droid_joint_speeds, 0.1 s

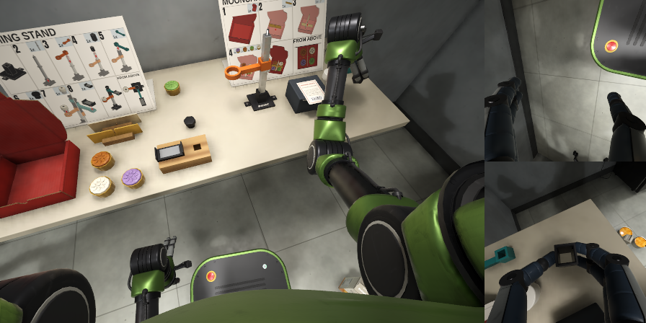R joints 16 44 88 -28 -84 154, 664 -529 939, -14 -62 -77, -97 23 -1, 21, tips 0 -19 143, 12 20 146, -12 20 146. L joints 3 -43 129 0 -103 0, 213 227 563, 39 2 -92, -92 -5 -39, 126, tips 0 75 145, 12 -74 147, -12 -74 147. Torso joints 416. Camera 99 -12 1406, 50 -8 -86, -16 -99 0

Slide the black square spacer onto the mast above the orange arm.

[-0.32, 0.17, 0.30, 0.06, -0.41, -0.16, 0.95, 0.000, 0.000, 0.000, 0.000, 0.000, 0.000, 0.000, 0.000, 0.000, 0.00, 0.00, 0.00, 0.00, 0.00, 0.00, 0.00, 0.000, 0.000, 0.000, 0.000, 0.000, 0.000, 0.000, 0.000, 0.000, 0.000]
